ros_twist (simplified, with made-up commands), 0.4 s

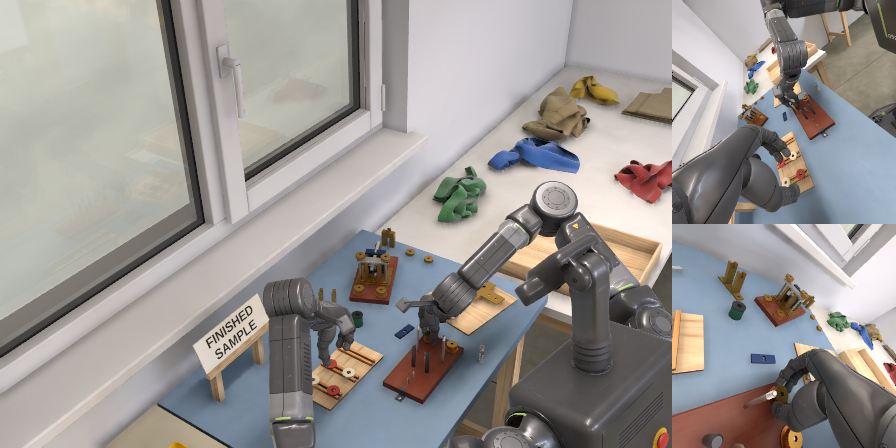R 474 -48 34, 0 0 -100, 84 -54 1, 17, tips 14 30 124, 23 62 125, 6 62 124, -10 41 57, -22 41 52. L 451 256 191, 0 0 -100, -25 97 0, 39, tips 15 -20 125, 24 -74 125, 7 -74 126, -10 -40 66, -22 -39 59. Base. Camera -361 931 1167, 64 -54 -54, -67 -75 -4

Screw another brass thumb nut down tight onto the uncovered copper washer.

right_twist: {linear: {x: -0.001, y: 0.000, z: 0.001}, angular: {x: 0.00, y: -0.01, z: -0.78}}
right_gripper: {position: 0.019}
right_thumb: {thumb_x: -0.007, thumb_y: -0.041, thumb_z: 0.012}
right_index: {index_x: 0.003, index_y: 0.017, index_z: 0.005}
right_middle: {middle_x: 0.000, middle_y: 0.015, middle_z: 0.005}
right_ring: {ring_x: 0.000, ring_y: 0.000, ring_z: 0.003}
right_little: {little_x: -0.001, little_y: 0.000, little_z: 0.002}
left_twist: {linear: {x: 0.001, y: 0.000, z: 0.000}, angular: {x: 0.00, y: 0.00, z: 0.00}}
left_gripper: {position: 0.039}
left_thumb: {thumb_x: 0.000, thumb_y: 0.000, thumb_z: 0.000}
left_index: {index_x: 0.000, index_y: 0.000, index_z: 0.000}
left_middle: {middle_x: 0.000, middle_y: 0.000, middle_z: 0.000}
left_ring: {ring_x: 0.000, ring_y: 0.000, ring_z: 0.000}
left_little: {little_x: 0.000, little_y: 0.000, little_z: 0.000}
cmd_vel: {linear: {x: 0.000, y: 0.000}, angular: {z: 0.000}}
